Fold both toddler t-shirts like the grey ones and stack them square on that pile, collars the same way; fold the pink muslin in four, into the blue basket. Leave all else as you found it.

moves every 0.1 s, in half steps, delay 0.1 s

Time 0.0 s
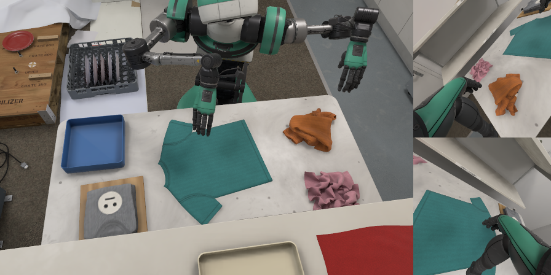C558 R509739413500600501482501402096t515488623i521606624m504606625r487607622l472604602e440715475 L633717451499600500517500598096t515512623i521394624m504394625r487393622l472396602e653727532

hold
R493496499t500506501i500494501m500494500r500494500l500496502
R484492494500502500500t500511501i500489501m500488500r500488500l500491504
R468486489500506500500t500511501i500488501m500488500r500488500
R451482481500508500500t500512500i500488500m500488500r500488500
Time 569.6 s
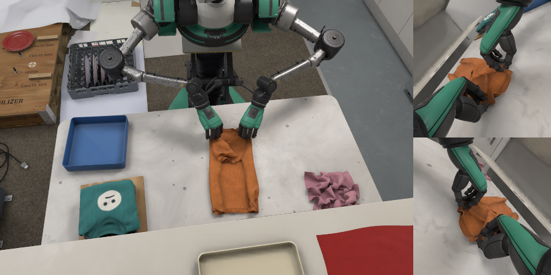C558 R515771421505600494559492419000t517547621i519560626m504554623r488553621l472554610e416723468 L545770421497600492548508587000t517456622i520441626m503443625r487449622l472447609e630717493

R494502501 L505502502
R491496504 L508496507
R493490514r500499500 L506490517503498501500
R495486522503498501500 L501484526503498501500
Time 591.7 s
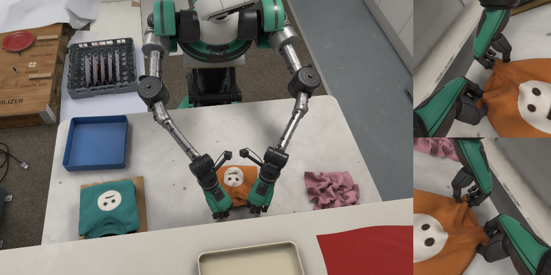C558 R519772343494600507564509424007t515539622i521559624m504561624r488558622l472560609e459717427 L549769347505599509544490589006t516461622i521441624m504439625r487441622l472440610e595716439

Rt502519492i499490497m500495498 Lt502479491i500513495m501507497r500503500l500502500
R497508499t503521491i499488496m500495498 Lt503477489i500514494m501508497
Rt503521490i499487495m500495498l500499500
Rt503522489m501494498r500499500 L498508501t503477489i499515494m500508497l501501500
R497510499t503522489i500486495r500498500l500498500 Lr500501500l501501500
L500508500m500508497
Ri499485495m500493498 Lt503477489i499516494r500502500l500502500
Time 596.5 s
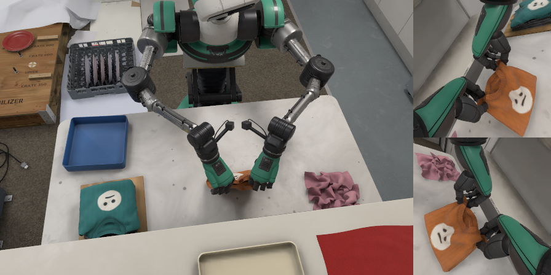C558 R518741352494600507564509424000t517544622i523558626m504556625r488551622l472554609e448705427 L548739356505599509544490589001t516458622i522442626m504443626r487448621l472447610e603704441

R500462513 L499460512
R500462513 L499462512
R500462513 L500462513
R500462513 L500462513
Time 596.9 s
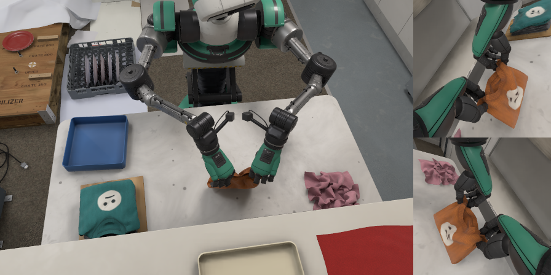C558 R518733355494600507564509424000t517544622i523558626m504556625r488551622l472554609e447702427 L547731358505599509544490589001t516458622i522442626m504443626r487448621l472447610e604701442

R500466513 L499466512
R499470512 L498470510
R497478508 L499478507
R498484505 L498486505
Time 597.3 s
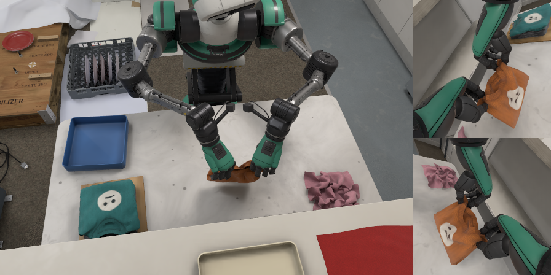C558 R517725357494600507564509424000t517544622i523558626m504556625r488551622l472554609e446699428 L547724360505599509544490589001t516458622i522442626m504443626r487448621l472447610e604698442

L499492503
hold
hold
hold
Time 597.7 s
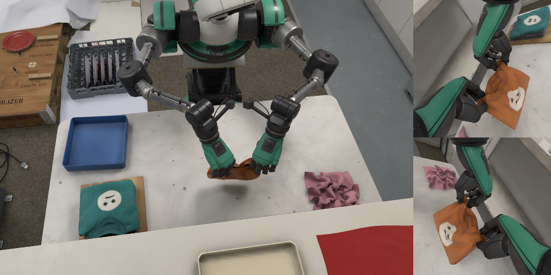C558 R517723358494600507564509424000t517544622i523558626m504556625r488551622l472554609e446698428 L547722361505599509544490589001t516458622i522442626m504443626r487448621l472447610e604697442

hold
hold
hold
hold
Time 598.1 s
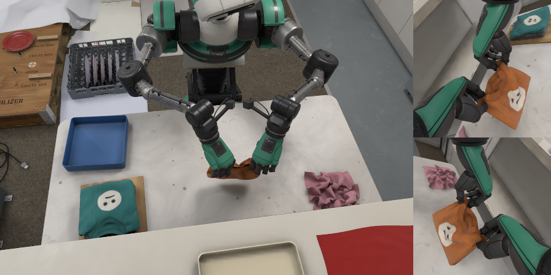C558 R517723358494600507564509424000t517544622i523558626m504556625r488551622l472554609e446698428 L547722361505599509544489589001t516458622i522442626m504443626r487448621l472447610e604697442

hold
hold
hold
hold
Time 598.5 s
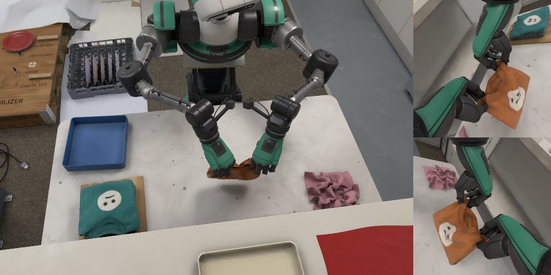C558 R517723358494600507564509424000t517544622i523558626m504556625r488551622l472554609e446698428 L547722361505599509544489589001t516458622i522442626m504443626r487448621l472447610e604697442

hold
hold
hold
B500497500
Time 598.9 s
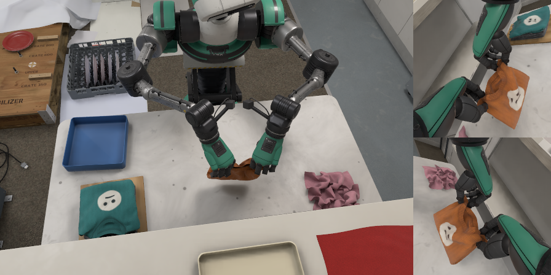C558 R517723358494600507564509424000t517544622i523558626m504556625r488551622l472554609e446698428 L547722361505599509544489589001t516458622i522442626m504443626r487448621l472447610e604697442

B501490501
B501481502
L494500501500500500500 B502472502
B502464502
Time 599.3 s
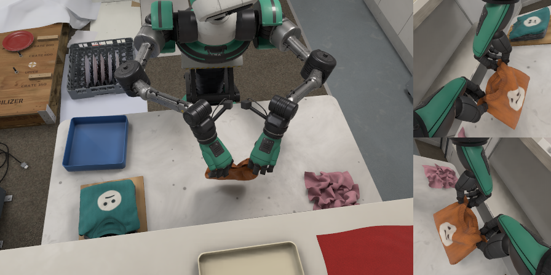C558 R514723357493600507564510424000t517544622i523558626m504556625r488551622l472554609e442698427 L544722360504599509544490589001t516458622i522442626m504443626r487448621l472447610e600697442

B503457503
B503450504
B504444504
B504439504
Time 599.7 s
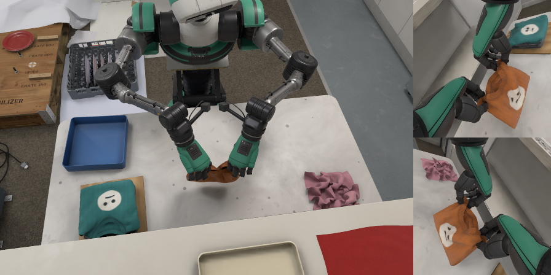C558 R497723355493600507565510424000t517544622i523558626m504556625r488551622l472554609e425698424 L527722358504599509543490590001t516458622i522442626m504443626r487448621l472447610e583697440

B504434504
B504431505
B504430505
B504429504
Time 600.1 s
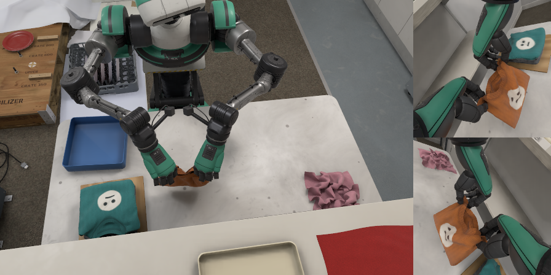C558 R472723351493600507566509425000t517544622i523558626m504556625r488551622l472554609e398698418 L501722355504599509542490590001t516458622i522442626m504443626r487448621l472447610e557697437

B504431505
B504433504
B504436504
B504441505
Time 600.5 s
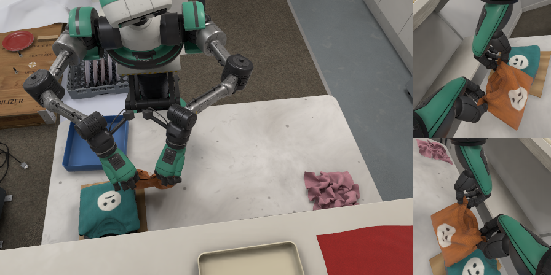C558 R443723346494600507567509426000t517544622i523558626m504556625r488551622l472554609e369699413 L473722350504599510541490591001t516458622i522442626m504443626r487448621l472447610e526697432

B503448505
B503454504
R501504502 B504459505
B502467502
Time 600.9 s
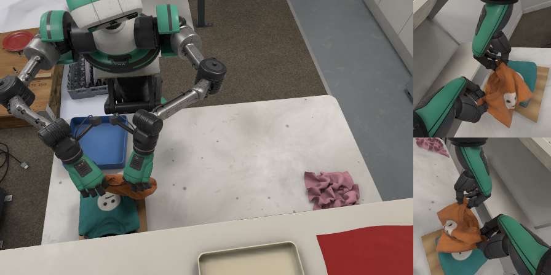C558 R424724340493600507568510427000t517544622i523558626m504556625r488551622l472554609e347699408 L453722345504599510539489591001t516458622i522442626m504443626r487448621l472447610e505697430

B500477500
B500487500
hold
hold
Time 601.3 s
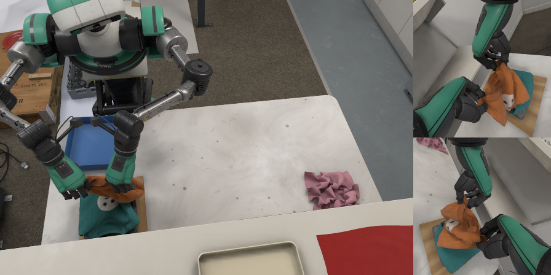C558 R413722340494600506568509427000t517544622i523558626m504556625r488551622l472554609e336699406 L442721345504599509539490592001t516458622i522442626m504443626r487448621l472447610e496697429

hold
hold
hold
hold
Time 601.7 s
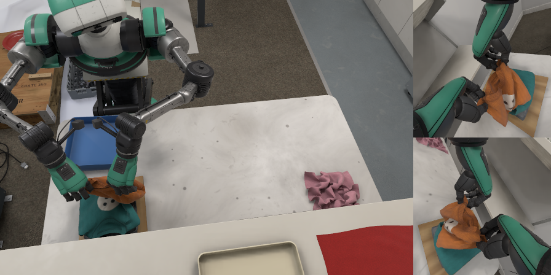C558 R414723339493600507568510427000t517544622i523558626m504556625r488551622l472554609e336699405 L443722344504599510539490592001t516458622i522442626m504443626r487448621l472447610e496697428

hold
hold
hold
hold
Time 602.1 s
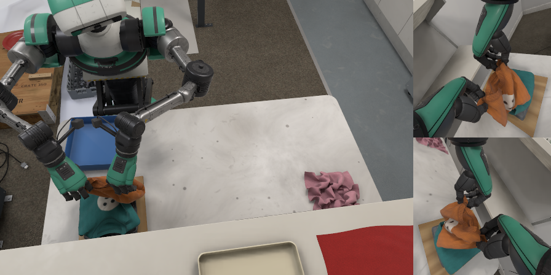C558 R414723339493600507568510427000t517544622i523558626m504556625r488551622l472554609e336699406 L443722344504599510539490591001t516458622i522442626m504443626r487448621l472447610e495697429

L497500504
L499500503
R499498503 L501496502
R500492504 L501492502
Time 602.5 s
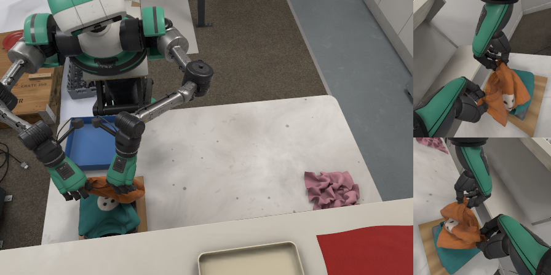C558 R414723339493600507568510427000t517544622i523558626m504556625r488551622l472554609e336699406 L443722344504599510539490591001t516458622i522442626m504443626r487448621l472447610e496697429

R502484504 L501484502499500498500
R502480504 L500478504
R500476504 L499474503
R498474505 L499474503
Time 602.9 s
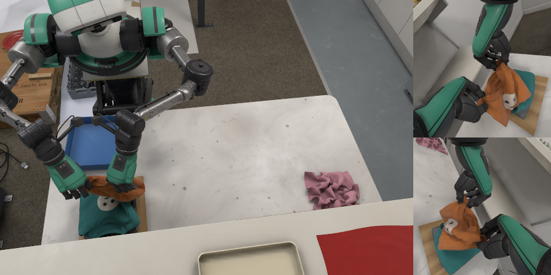C558 R415720339493600507568510427000t517544622i523558626m504556625r488551622l472554609e337697405 L444718344504599509539490592001t516458622i522442626m504443626r487448621l472447610e495695429

R495474503 L495474503
R490474502 L492474502
R487476502 L489476501
R486482502 L487480500
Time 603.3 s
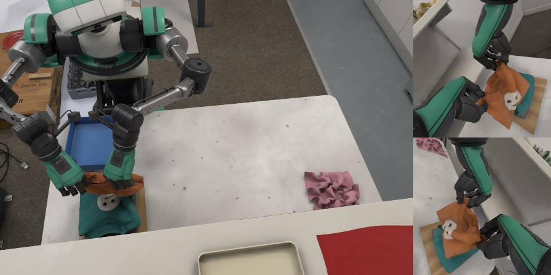C558 R414714339493600507568510427000t517544622i523558626m504556625r488551622l472554609e338694405 L444713344504599509539490591001t516458622i522442626m504443626r487448621l472447610e493693428

R488488503 L487486502
R490492502 L490490502
hold
hold
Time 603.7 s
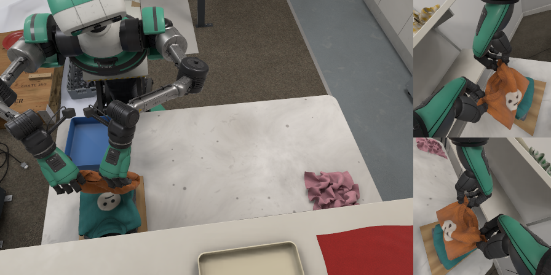C558 R412711339493600507568510427000t517544622i523558626m504556625r488551622l472554609e338693406 L442709344504599509539490591001t516458622i522442626m504443626r487448621l472447610e491691427

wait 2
R497500504
R495502504 L497502504
R494502505 L495502504
hold
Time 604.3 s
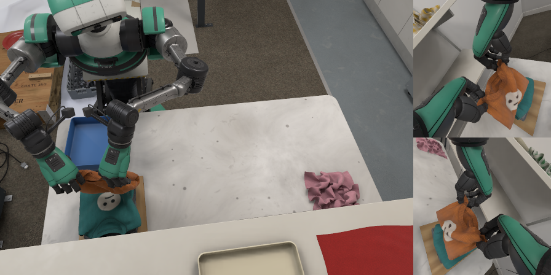C558 R412711339493600507568510427000t517544622i523558626m504556625r488551622l472554609e338693406 L441709344504599509539490591001t516458622i522442626m504443626r487448621l472447610e491691427

R497502504
R497502504
R497502504
hold
hold
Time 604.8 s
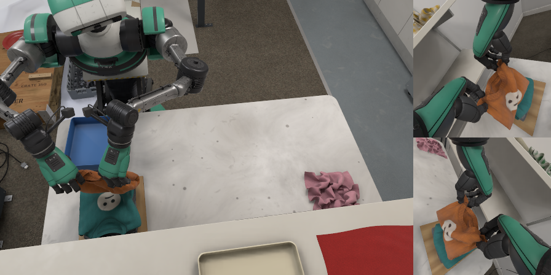C558 R412711340493600507568510427000t517544622i523558626m504556625r488551622l472554609e337693406 L441709344504599509539490591001t516458622i522442626m504443626r487448621l472447610e491691427

hold
hold
hold
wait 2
R493502503 L493502503
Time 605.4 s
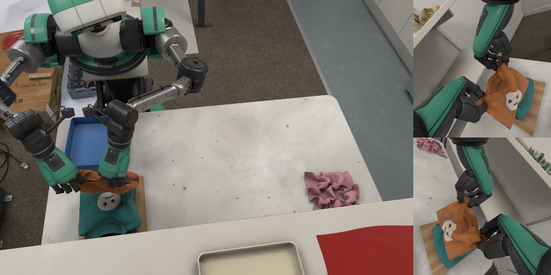C558 R412711340493600507568510427000t517544622i523558626m504556625r488551622l472554609e337693406 L441709344504599509539490591001t516458622i522442626m504443626r487448621l472447610e491691427

R487504506 L487504506
R481506507499498498500 L481508507
R477510508 L476510509
R475514508 L476512509500498500500
